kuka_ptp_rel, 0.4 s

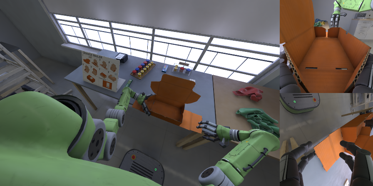R joints 35 -18 72 47 99 -147 -36, 453 -279 832, 14 62 -77, 26 73 63, 73, tips 18 -45 147, 18 44 147, -18 45 146, -18 -45 147. L joints 17 6 42 26 118 -127 26, 518 89 811, 2 -97 -23, -100 -2 0, 126, tips 18 94 133, 18 -95 133, -18 -92 135, -18 92 134. Torso joints 651. Base. Camera 102 31 1491, 56 26 -79, 41 -91 0

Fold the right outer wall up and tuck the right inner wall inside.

R: PTP_REL {A1 2.37, A2 1.63, A3 -1.34, A4 -2.38, A5 0.90, A6 -0.53, A7 -1.07}
